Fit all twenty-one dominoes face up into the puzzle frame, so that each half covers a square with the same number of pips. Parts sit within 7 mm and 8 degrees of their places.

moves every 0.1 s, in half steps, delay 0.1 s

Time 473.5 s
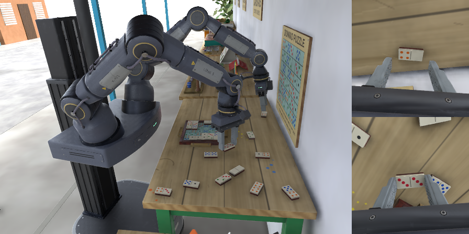C524 R537621448500600500413500450046e479520417 L594621525514599494537500593061e522519544

R434482583500548500500
R424494591500554500500
R429504589500554500500
R435510578500548500500
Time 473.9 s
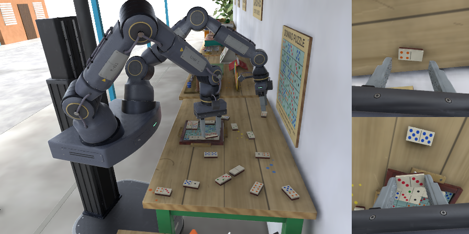C524 R523618466500600500401500485046e475510427 L594621525514599494537500593061e522519544

R446514564500540500500
R458514549502532501500
R471512533502522501500
R481508521500512500500
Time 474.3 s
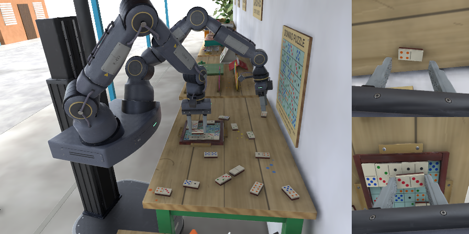C524 R512621479500600500401500512046e474506439 L594621525514599494537500593061e522519544

R491504508500506500500
R496500502
hold
hold
R500502500
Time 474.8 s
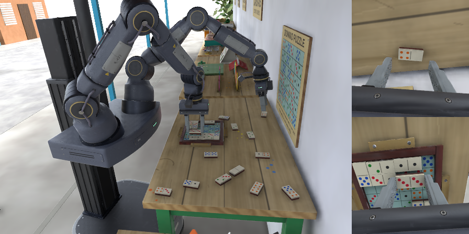C524 R511622481500600500401500516046e474506441 L594621525514599494537500593061e522519544

R499506502
R497510500
R498512499
R500510497
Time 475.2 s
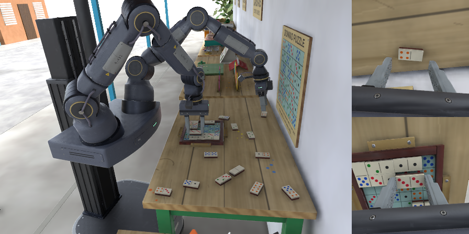C524 R511624481500600500401500516046e476507442 L594621525514599494537500593061e522519544

R501506496500500500510
R501502496500500500507
hold
hold
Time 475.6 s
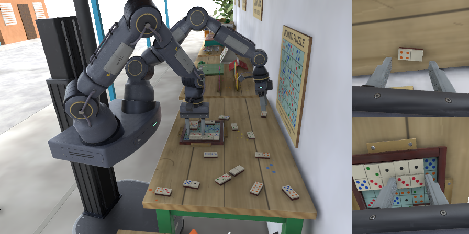C524 R512625480500600500401500516056e476508442 L594621525514599494537500593061e522519544

R497498500
R497490500
R498478499
R504470488500496500500
